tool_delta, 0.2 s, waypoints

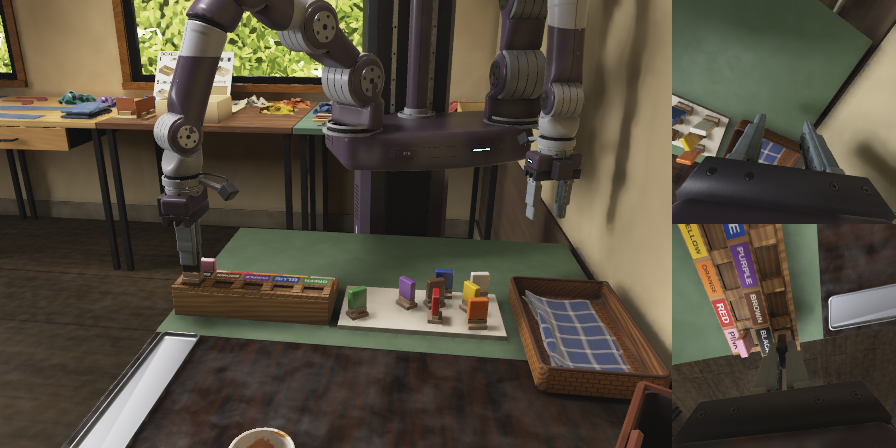R -264 415 918, 0 100 -1, -14 -1 -99, 12. L 423 379 1053, 0 100 0, 99 0 16, 50. Base. Camera 525, 0 36 93, 100 0 0

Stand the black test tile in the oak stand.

R499501505500500500496 L500500500 B500500500
